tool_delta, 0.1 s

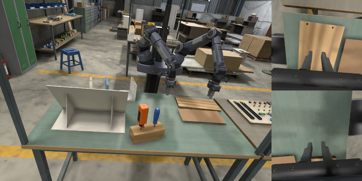R 313 595 1062, 0 100 0, -4 0 100, 24. L 667 595 1073, 0 100 1, 3 0 -100, 24. Base. Camera 682, 5 49 87, 99 -11 0

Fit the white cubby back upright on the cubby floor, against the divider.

R501501499500500500500 L500500500 B502500500
